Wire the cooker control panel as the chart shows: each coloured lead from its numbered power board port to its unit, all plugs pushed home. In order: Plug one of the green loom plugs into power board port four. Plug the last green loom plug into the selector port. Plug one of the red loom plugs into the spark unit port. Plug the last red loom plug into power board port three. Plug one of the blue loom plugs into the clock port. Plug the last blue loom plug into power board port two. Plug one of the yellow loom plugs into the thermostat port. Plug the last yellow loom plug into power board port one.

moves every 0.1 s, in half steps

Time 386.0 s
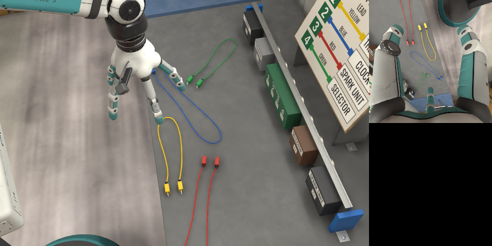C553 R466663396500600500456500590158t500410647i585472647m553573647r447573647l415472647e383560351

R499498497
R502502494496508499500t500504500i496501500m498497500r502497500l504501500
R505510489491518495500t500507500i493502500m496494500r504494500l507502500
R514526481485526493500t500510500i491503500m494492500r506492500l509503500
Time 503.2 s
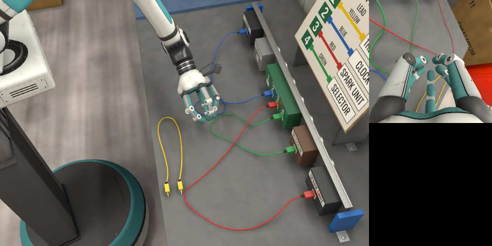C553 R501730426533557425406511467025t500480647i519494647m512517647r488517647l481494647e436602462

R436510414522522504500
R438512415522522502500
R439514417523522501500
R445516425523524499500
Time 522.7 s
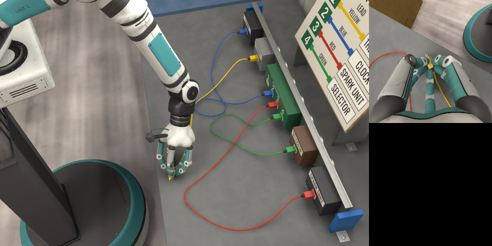C553 R475749394482582445526558577016t500483647i515495647m511512646r490511647l485495647e440607434

Rt500500499i499500499l505502500
Rt500500499l506502499
Rt500502499i495501497m499501500r502499499l502500498
Rt500505498i490503496m496497498r505495497l506502496
Rt500508496i485504493m493493496r507492495l510503493
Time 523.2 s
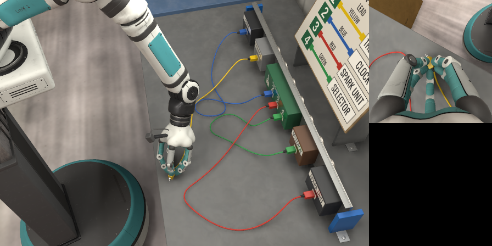C553 R475749394482582445526558577016t500483647i514496647m511512645r490511646l488496647e440607434

R496498499t500510496i484505492m492492495r509490494l512504493
R498494499l513504493
R498482499t500508496r509491493
R498472499i485504491m493492495l513504492
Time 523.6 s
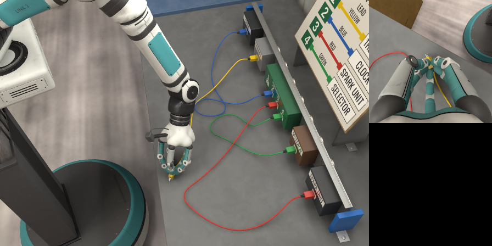C553 R475747394482582445526558577012t500487645i513497648m510511645r491510647l489497647e439606434

R498466501t500504498i488503493m495495496r507493495l510503494
R498464499m495495497
R498470499
R498478499
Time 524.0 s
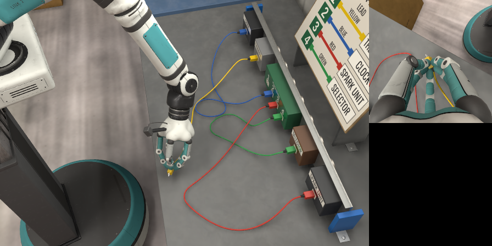C553 R475740394482582445526558577012t500488645i513496648m510511646r491510646l488497647e437601434

R498486501
hold
R498496499
hold
hold
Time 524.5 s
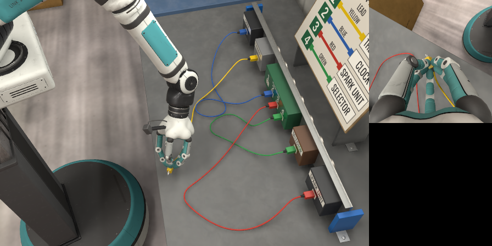C553 R475739394482582445526558577012t500488645i513496648m510511646r491510646l488497647e436599434

hold
R499490502504490507500
R503480505506478514500
R506476508506470516500
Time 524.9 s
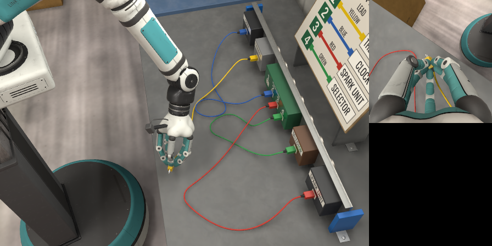C553 R476736394482582446514557581012t500488645i513496648m510511646r491510646l488497647e435598435

R509476513505468518500
R513478519504470520500
R516480524504470520500
R519482529502470520500
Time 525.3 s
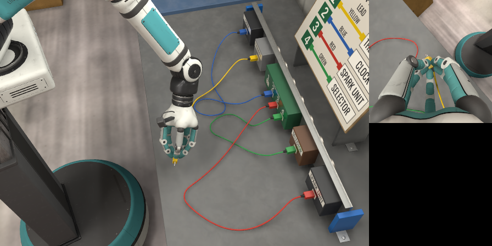C553 R479732399483581444486554583012t500488645i513496648m510511646r491510646l488497647e434596438

R522482532500470521500
R527484535500470521500
R530486538498470520500
R529486542496468520500
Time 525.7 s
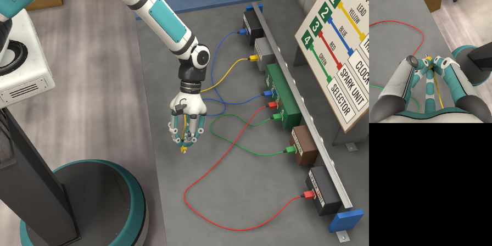C553 R486729407483578439459550576012t500488645i513496648m510511646r491510646l488497647e435597443

R532488545496468520500
R536488546496470520500
R536492548494470519500
R539492551493470517500
